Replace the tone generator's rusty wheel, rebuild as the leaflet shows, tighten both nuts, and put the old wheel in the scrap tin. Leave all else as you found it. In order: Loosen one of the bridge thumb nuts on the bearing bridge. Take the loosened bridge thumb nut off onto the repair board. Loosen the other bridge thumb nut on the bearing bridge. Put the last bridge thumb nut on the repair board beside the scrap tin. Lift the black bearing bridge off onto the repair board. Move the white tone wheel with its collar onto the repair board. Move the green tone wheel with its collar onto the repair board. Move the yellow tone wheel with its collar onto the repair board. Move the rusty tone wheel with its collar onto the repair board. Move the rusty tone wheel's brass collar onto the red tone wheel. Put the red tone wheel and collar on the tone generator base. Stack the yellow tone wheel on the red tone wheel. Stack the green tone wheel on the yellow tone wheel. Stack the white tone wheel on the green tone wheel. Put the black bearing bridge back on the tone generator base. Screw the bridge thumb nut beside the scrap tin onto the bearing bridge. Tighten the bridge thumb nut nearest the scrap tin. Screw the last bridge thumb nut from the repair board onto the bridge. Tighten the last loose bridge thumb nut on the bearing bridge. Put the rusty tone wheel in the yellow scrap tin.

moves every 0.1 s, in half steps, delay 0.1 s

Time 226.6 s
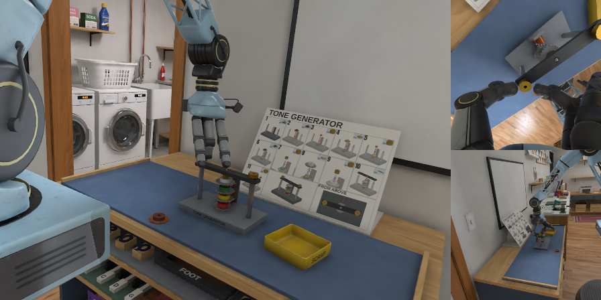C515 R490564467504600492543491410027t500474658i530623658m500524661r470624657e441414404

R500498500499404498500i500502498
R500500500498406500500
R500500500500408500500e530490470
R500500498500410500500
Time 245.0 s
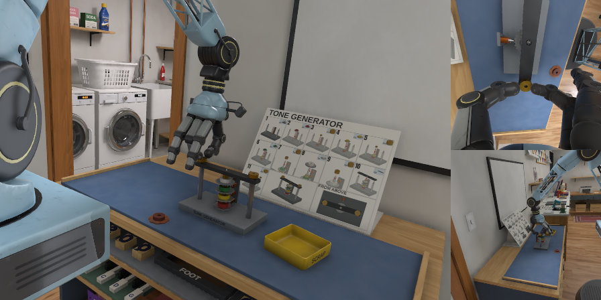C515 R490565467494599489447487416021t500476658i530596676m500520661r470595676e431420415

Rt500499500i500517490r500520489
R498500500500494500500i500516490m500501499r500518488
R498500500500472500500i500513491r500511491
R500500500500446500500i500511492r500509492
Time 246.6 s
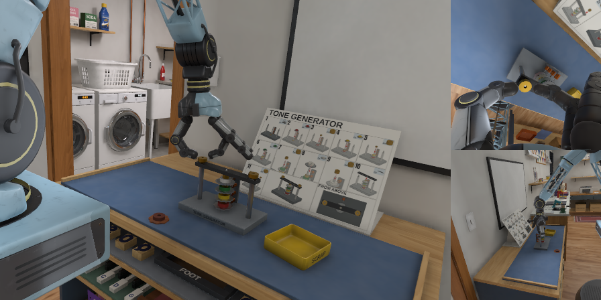C515 R490565468513599501599487506027t500474658i530622660m500524660r470624657e444411397

R500498500500420500500
R502500500498422500500
R502500500500422500500
R500500498500422502500
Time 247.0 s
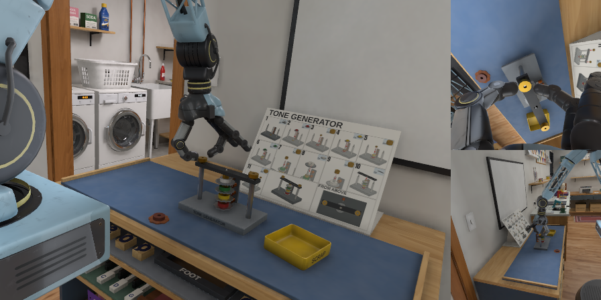C515 R490565468511599508577487563027t500474658i530622660m500524660r470624657e451409392

R500500498500424502500
R500500500500424502500
R500500500500424500500e552504474
R502500499502424500500
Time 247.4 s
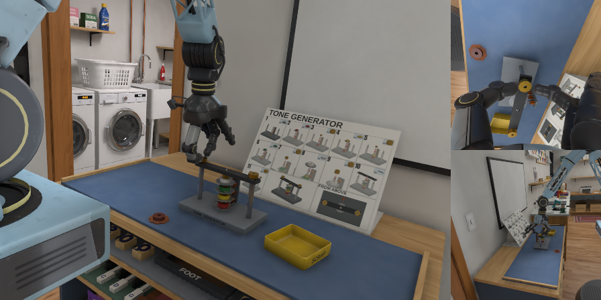C515 R490565468504599512528487595027t500474658i530622660m500524660r470624657e461410387

R502500499500422502500
R500502500500420502500
R500502500500420502500
R502500500500418500500
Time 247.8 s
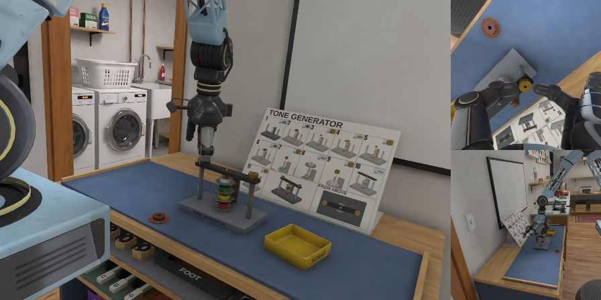C515 R490565468496599512469487594027t500474658i530622660m500524660r470624657e473412382

R500500500500414500500
R500502500500412502500
R500502500498410501500
R502502500498406500500
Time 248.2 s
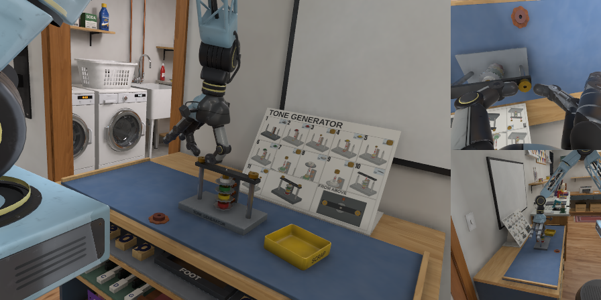C515 R490565468489599507417487555027t500474658i530622660m500524660r470624657e484417380

R500500500500402500500
R500500500500400502500
R500502500498398501500
R500502502498394500500
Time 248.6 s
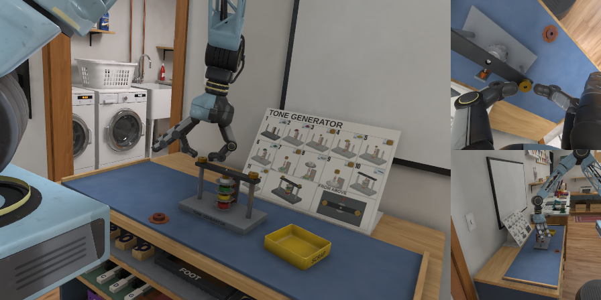C515 R490565467487599498402487482027t500474658i530622660m500524660r470624657e496424379

R498500501500394500500
R500500500500394500500
R500502500498394500500
R498502501498396500500t500501500i500503497m500498500
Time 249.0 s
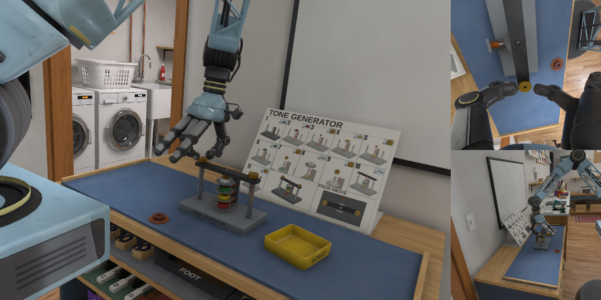C515 R490565467493599489447487416027t500474658i530622660m500524660r470624657e504431380

R498500501500414500500t500505500m500495500
R500500500500438500500m500495500
R498500500500468500500t500504500m500495500
R498500500t500498500m500495500
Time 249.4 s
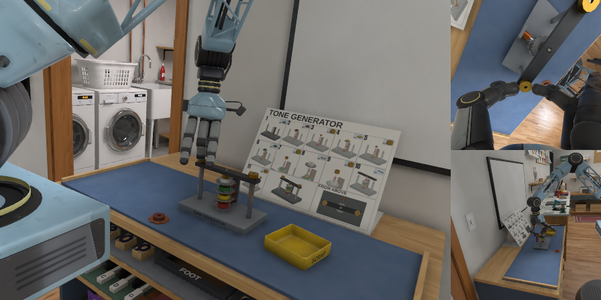C515 R490565468500599487502487401019t500477658i530621660m500520660r470624657e508434380

Rt500501499i500503497m500495498
Rt500502498i500502498r500497502
Rt500504498i500501499m500495497r500497503
Ri500501499r500496504
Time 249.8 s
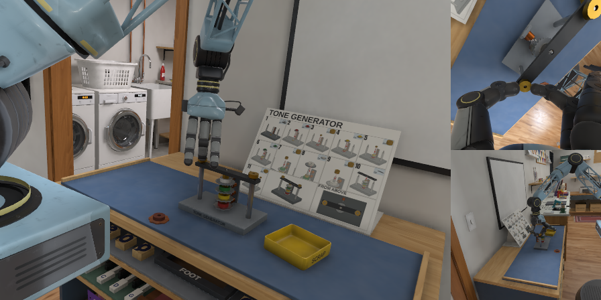C515 R490565467500599487503487401018t500477658i530620661m500519660r470622659e508434380

R500500500500504498500r500496503e504504501
R500500500500522498500t500503499r500499501e498498501
R500500500500546500500r500499500
R500500500500574500500t500504499i500502498m500494498r500498501
